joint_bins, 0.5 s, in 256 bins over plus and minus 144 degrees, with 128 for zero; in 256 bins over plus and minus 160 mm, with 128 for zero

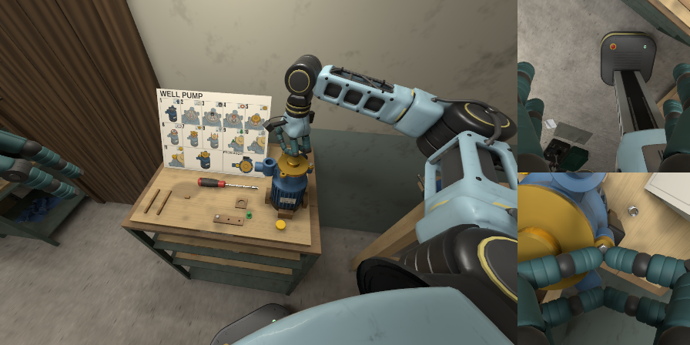R joints 91 63 -83 103 92 -97 41, 470 -292 1007, 0 0 -100, 100 -1 0, 0, tips 19 -8 110, 19 8 110, -19 5 107, -19 -5 108. L joints 152 49 -116 110 -46 100 -35, 362 196 1205, 0 0 -100, 0 -100 0, 112, tips 19 66 131, 19 -66 131, -19 -66 131, -19 66 131. Torso joints 695. Base. Head -24 49. Camera 124 -32 1392, 60 -27 -75, -41 -91 0

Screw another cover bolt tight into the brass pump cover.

128 128 128 128 128 128 128 1 128 124 132 128 134 134 128 132 132 128 124 132 128 128 128 128 128 128 128 255 128 128 128 128 128 128 128 128 128 128 128 128 128 128 128 128 128 128
